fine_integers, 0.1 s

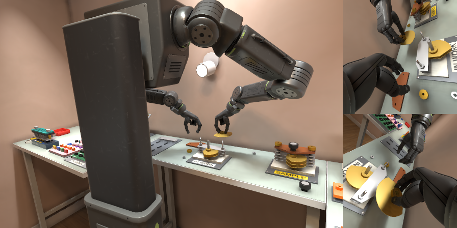R 456 -141 122, 1 0 -100, 22 97 0, 18, tips 12 23 105, 20 53 106, 5 53 105, -8 34 48, -18 34 44. L 440 6 115, 0 -1 -100, -54 84 -1, 34, tips 13 -16 104, 20 -63 105, 6 -63 105, -9 -35 52, -18 -33 48. Base. Camera -497 -403 425, 85 48 -20, 47 -88 -8
45599,-14148,12177,3505,31149,-19,1798,1192,2261,10460,1997,5339,10585,505,5299,10485,-801,3450,4795,-1815,3420,4355,44026,631,11526,8816,-30094,198,3377,1289,-1639,10412,1984,-6265,10541,561,-6288,10491,-854,-3466,5223,-1800,-3293,4795,0,0,0

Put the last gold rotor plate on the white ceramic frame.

41626,-12008,14812,-2511,31341,3,313,1386,3730,10066,1841,4431,10294,500,4806,10310,-902,3547,4700,-1815,3518,4260,47970,7235,8963,13100,-28311,533,4404,1290,-1096,10405,1951,-6773,10532,558,-6788,10484,-854,-3430,5388,-1842,-3367,4866,1,-2,-2
